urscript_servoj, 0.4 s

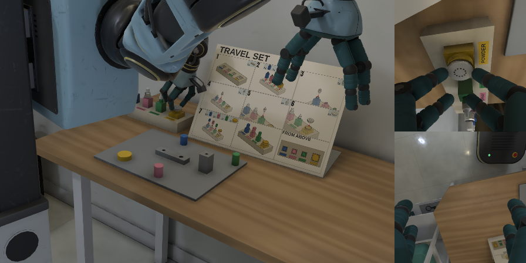R joints 50 130 -29 130 127 -94 -75, 260 -398 1137, 0 0 -100, 0 100 0, 112, tips 19 -66 131, 19 66 131, -19 66 131, -19 -66 131. L joints 85 28 -112 67 -101 82 -135, 557 277 841, -1 39 -92, -100 -3 0, 27, tips 18 21 131, 19 -22 131, -19 -16 130, -19 15 130. Torso joints 708. Base. Camera -348 -750 1350, 64 65 -41, 73 -68 6
servoj([0.8746, 2.2614, -0.4979, 2.2741, 2.2110, -1.6408, -1.3006]) # right
rq_move(0) # right
set_thumb([0.019, -0.066, 0.131]) # right
set_index([0.019, 0.066, 0.131]) # right
set_middle([-0.019, 0.066, 0.131]) # right
set_ring([-0.019, -0.066, 0.131]) # right
servoj([1.4922, 0.4909, -1.9584, 1.1685, -1.7714, 1.4278, -2.3535]) # left
rq_move(193) # left
set_thumb([0.018, 0.021, 0.131]) # left
set_index([0.019, -0.022, 0.131]) # left
set_middle([-0.019, -0.016, 0.130]) # left
set_ring([-0.019, 0.015, 0.130]) # left
set_torso([0.708])
set_base([0.000, 0.000, 0.0000])

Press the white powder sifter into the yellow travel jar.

servoj([1.4853, 0.4873, -1.9598, 1.1623, -1.7741, 1.4202, -2.3526]) # left
set_thumb([0.018, 0.022, 0.131]) # left
set_index([0.019, -0.023, 0.131]) # left
set_middle([-0.019, -0.017, 0.130]) # left
set_ring([-0.019, 0.016, 0.130]) # left
set_base([0.000, 0.000, -0.0001])
